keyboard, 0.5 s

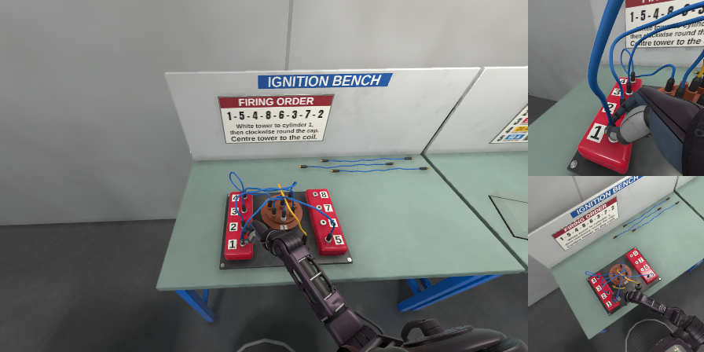R -71 639 333, -70 71 -5, -4 3 100, 1, tips 14 28 104, 14 47 105, 6 36 59, -8 34 53, -18 33 48. Base. Camera 1569, 0 71 70, 100 0 0

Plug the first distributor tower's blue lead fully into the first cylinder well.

> d1 f8 w2 k4 x1 thumb 2 17 -11 index 4 -16 -12 middle 0 0 -3 ring 0 0 -4 little 0 1 -3
